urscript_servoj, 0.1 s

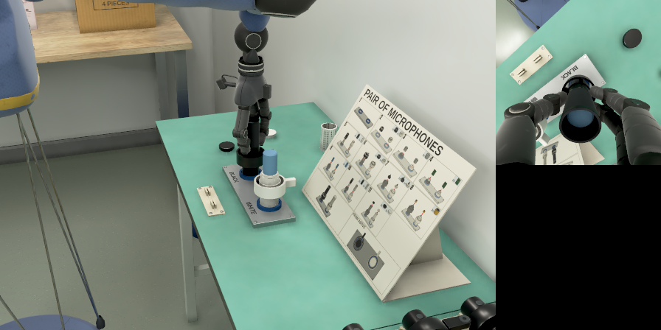R joints 90 40 -108 117 -74 -8 122, 637 -174 909, -1 0 -100, 72 70 0, 36, tips 0 -30 177, 15 29 178, -15 28 178. Torso joints 795. Base. Camera 138 -1417 1576, 32 82 -48, 93 -37 0
servoj([1.5725, 0.6928, -1.8783, 2.0362, -1.2946, -0.1324, 2.1226])
rq_move(195)
set_thumb([0.000, -0.030, 0.177])
set_index([0.015, 0.029, 0.178])
set_middle([-0.015, 0.028, 0.178])
set_torso([0.795])
set_base([0.000, 0.000, 0.0000])

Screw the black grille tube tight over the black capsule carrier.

servoj([1.5913, 0.6855, -1.9170, 2.0379, -1.2617, -0.1311, 2.4147])
rq_move(202)
set_thumb([0.000, -0.028, 0.177])
set_index([0.015, 0.028, 0.177])
set_middle([-0.015, 0.026, 0.178])
set_torso([0.800])
set_base([0.000, 0.000, 0.0001])
